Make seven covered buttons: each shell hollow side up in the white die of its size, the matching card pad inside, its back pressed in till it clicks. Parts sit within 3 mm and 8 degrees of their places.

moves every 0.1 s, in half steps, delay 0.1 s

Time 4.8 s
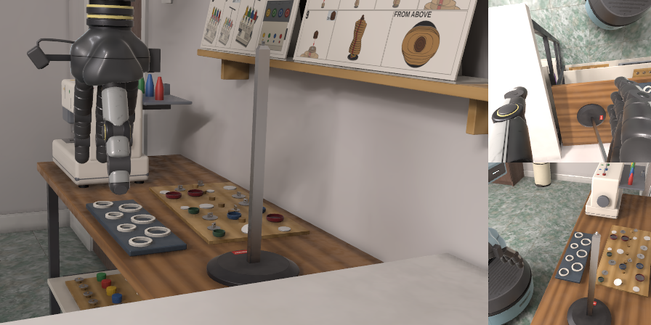C512 R459546464500600500470500595152t500408676i530590678m500590678r470590678e368407479

hold
Ri500503499r500503499
Ri500513494r500513494
Ri500520490r500520490
Ri500527483r500527483
Ri500521485r500521485
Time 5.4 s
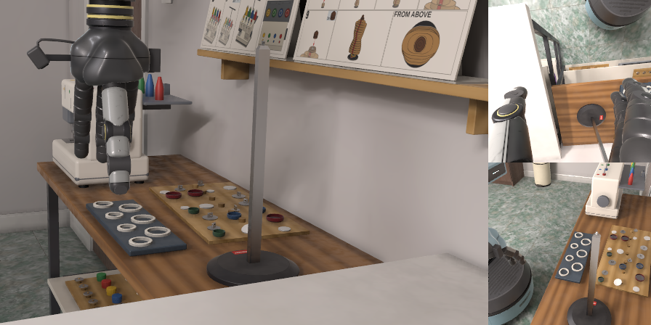C512 R459546464500600500469500595152t500407676i530610668m500590678r470610668e368407479

Ri500514489r500514489
Ri500507494r500507494
hold
hold
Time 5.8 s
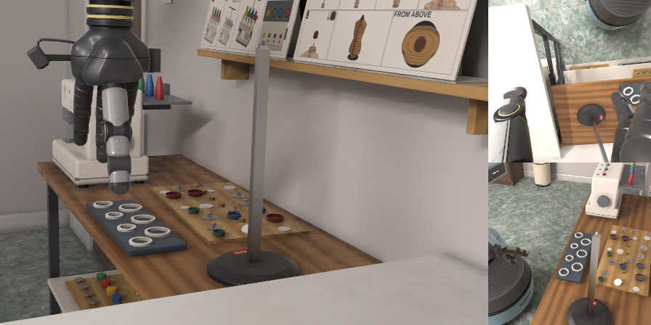C512 R459546464500600500469500595152t500407676i530624657m500590678r470624657e368407479

R502500504t500504500m500497500
R503502511500502500500t500507500m500493500
R510506525500506500500t500510500m500490500
R515510540500508500500t500510499m500490499
R521514557500514500500t500510499m500490499
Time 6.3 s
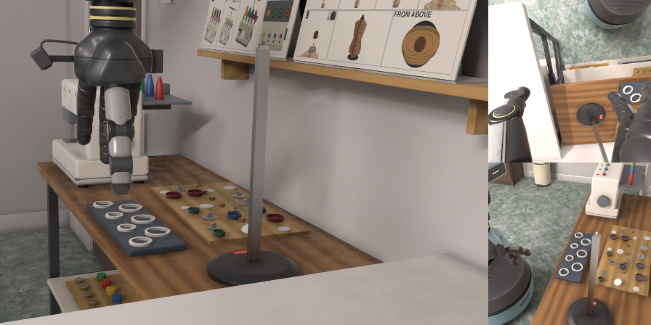C512 R460547468500600500472500596141t500416676i530624657m500581679r470624657e370407481

R528518571500520500500t500508500m500490500
R531520582500524500500t500506500m500490500
R534522590501530499500t500506500m500489500
R534524596501534499500t500507500m500489500
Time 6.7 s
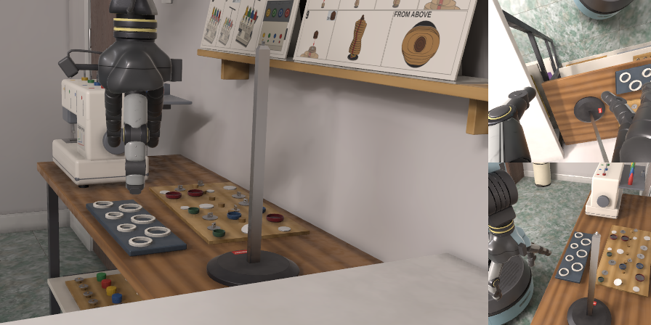C512 R467551487501600500491500600117t500426676i530624657m500566678r470624657e377410490

R536528595500536500500t500508500m500489500
R536530595501538499500t500508499m500489500
R534530593501540499500t500508500m500489500
R533532592501540499500t500509500m500489497
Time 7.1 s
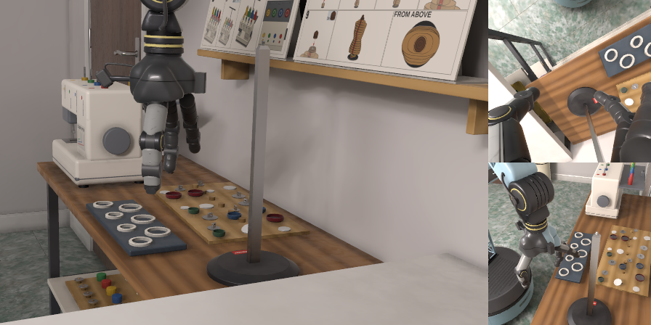C512 R474557505501600501517499599097t500434676i530624657m500554678r470625657e386415503

R537532593501540499500t500509500m500488492
R536536592501538499500t500509500m500489488
R534536590501538499500t500509500m500490486
R531540590501536499500t500509499m500490490
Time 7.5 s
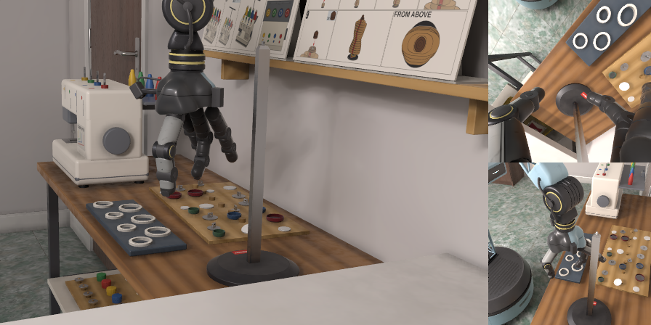C512 R482565525501600501546498589072t500444676i530625657m500538668r470625657e394422517

R533542589501534499500t500510495m500490495
R533540586501528499500t500511490m500490498
R531538579501524499500t500511485m500494499
R526532570501518499500t500510486m500496499
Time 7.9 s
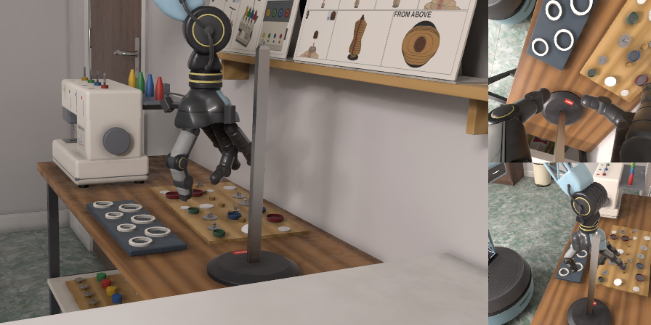C512 R489573544502600502566497575046t500457669i530625657m500527660r470625657e400432531

R521526557501512499500t500510491m500498500
R516518539501508499500t500508496
R508512524t500506499
R505504513t500505501
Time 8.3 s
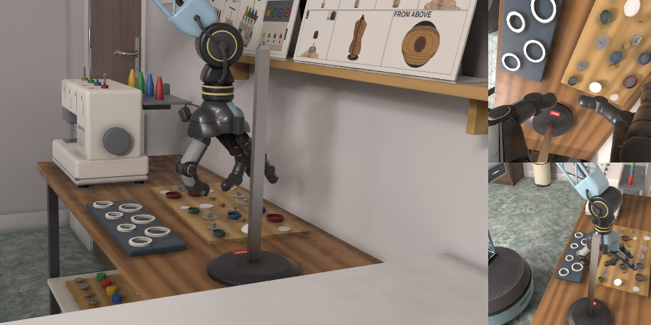C512 R493579555502600502573497569032t500469657i530625657m500524660r470625657e403437537

Rt500504501m500499500
Rt500504500i500497503m500496499r500497503
Rt500501500i500501500m500501500r500501500
Rt500501500m500501500
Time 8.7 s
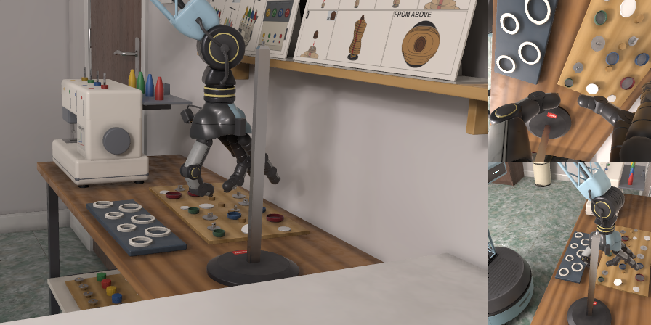C512 R493579556503600503572496569025t500473658i530624658m500522660r470624658e403437537

Ri500501499r500501499
hold
hold
R500506500i500502498r500502498
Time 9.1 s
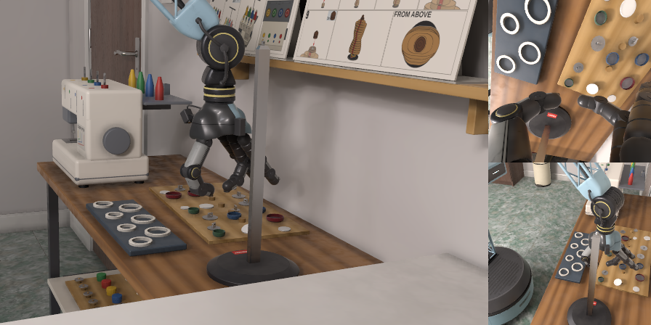C512 R493579556503600503572496569027t500474658i530623659m500524660r470623659e403437537

R501514499
R501526499
R504536498
R504540498
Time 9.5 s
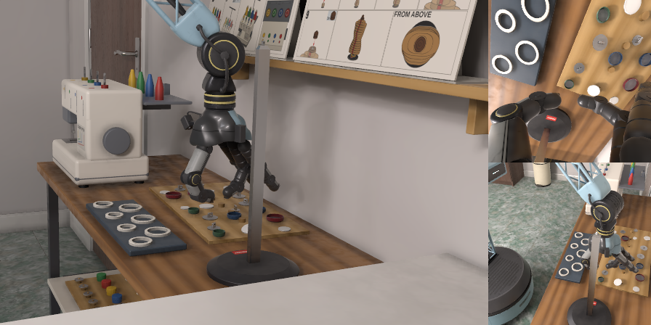C512 R494584556502600503572496569027t500474658i530623659m500524660r470623659e405441537

R504538498
R501528499
R501518499
R500508500
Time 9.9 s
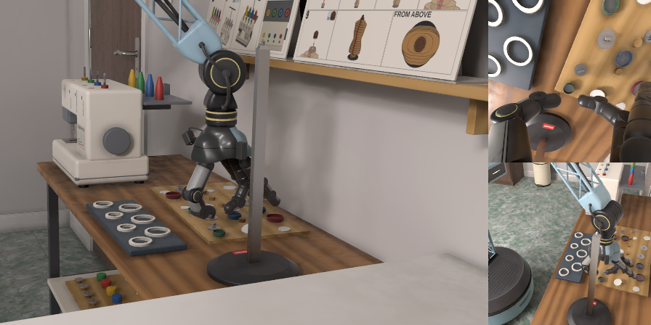C512 R494591556502600503572497569027t500474658i530623659m500524660r470623659e408445537

hold
hold
hold
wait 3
R500506500
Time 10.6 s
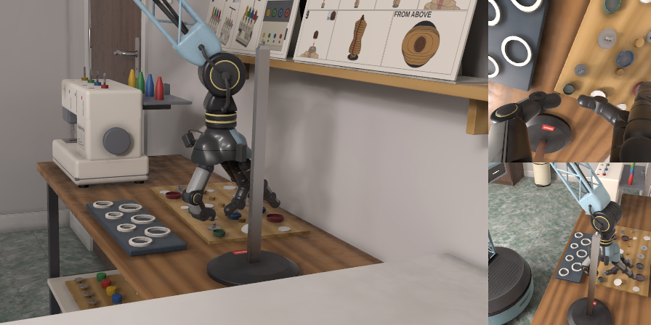C512 R494591556503600503572496569027t500474658i530623659m500524660r470623659e408445537

R500514500
R500526500
R500532500
R500528500
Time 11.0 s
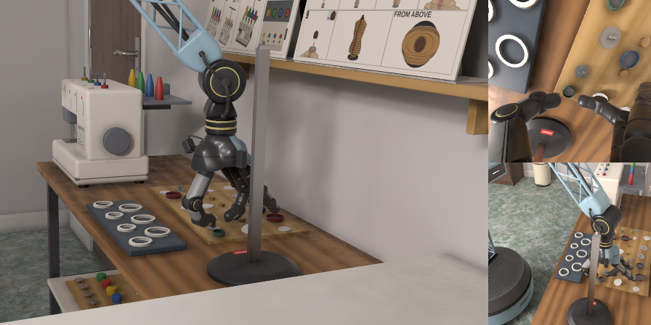C512 R494597556502600503572497569027t500474658i530623659m500524660r470623659e409449537

R500520500
hold
hold
hold
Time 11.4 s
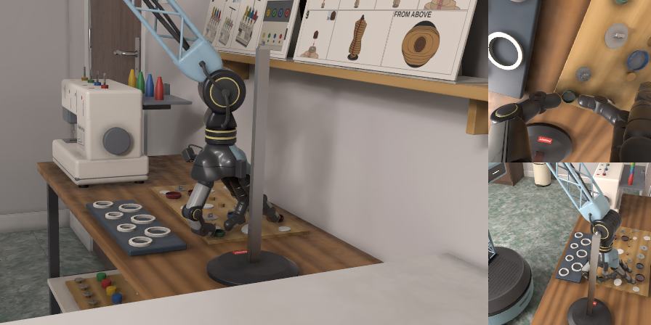C512 R494598556503600503572496569027t500474658i530623659m500524660r470623659e410451538

hold
Rt500504500i500502498m500497500r500502498
Rt500505500m500495500
hold
Rt500504500m500495500
Rt500503500m500495500
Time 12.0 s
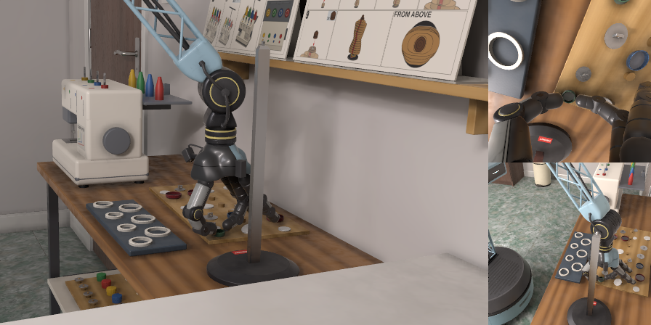C512 R494598556503600503572496569018t500478658i530622660m500519660r470622660e410450538

Rt500499500m500499500
Rt500499499i500501499m500499499r500501499
Ri500500499r500500499
Rt500501499i500499500m500497499r500499500
hold
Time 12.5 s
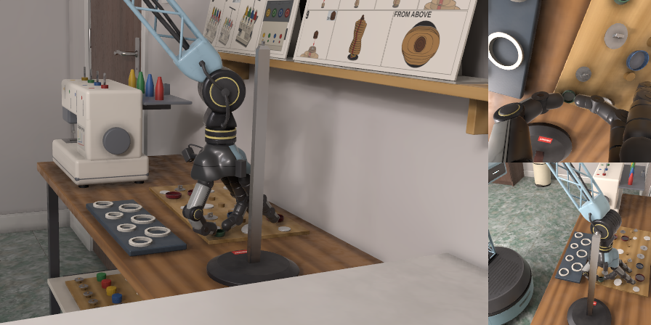C512 R494598556503600503572496569018t500477658i530618663m500518660r470618663e410451538

hold
R500494500m500498499
R500484500i500505496r500505496
R497470500
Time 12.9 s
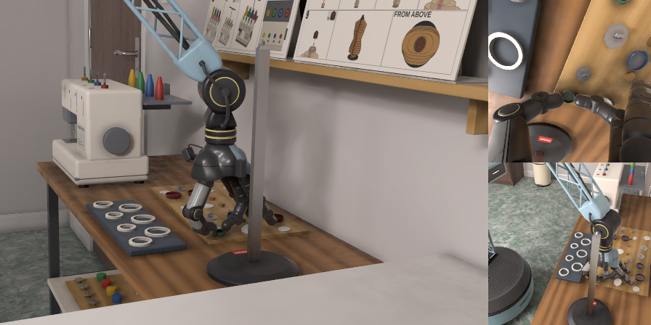C512 R494597556503600503572496569017t500477658i530616665m500518660r470616665e409449538

R492458500
R470456500
R445460501
R419476503
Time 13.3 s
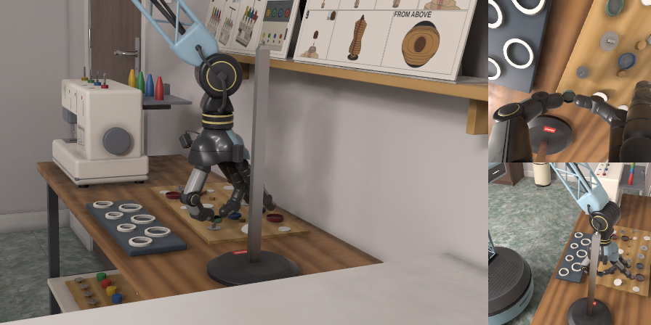C512 R488588556503600503572496569017t500477658i530619662m500518660r470619662e404439537

R405490503
R401500502
R401502502
R407502502
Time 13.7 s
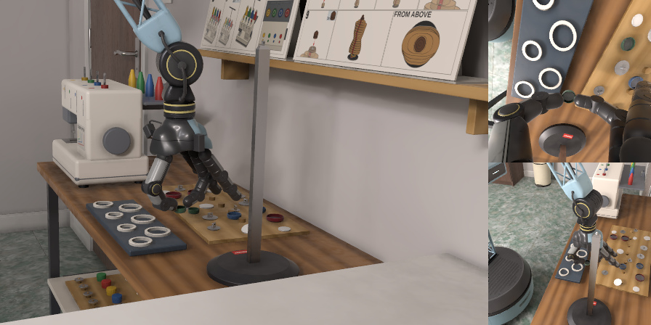C512 R467587556503600503572496569017t500477658i530619662m500518660r470619662e396427538

R418500501
R434500502
R448502501
R465502500
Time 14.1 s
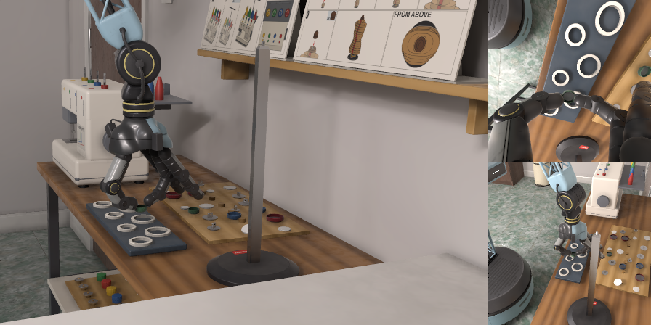C512 R452588557503600503572496569017t500477658i530619662m500518660r470619662e391421539

R480500501
R492498500
hold
hold
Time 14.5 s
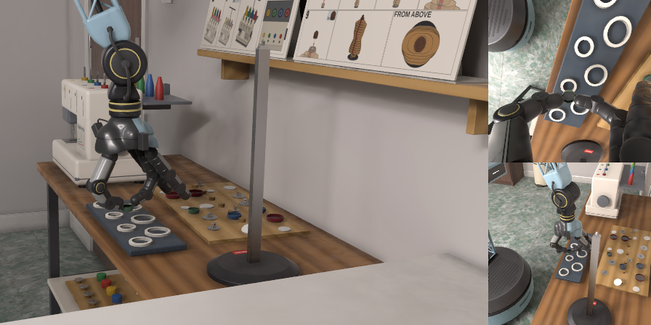C512 R449588557503600503572496569017t500477658i530619662m500518660r470619662e390420539

hold
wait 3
R500504500
R500510500
R501520501
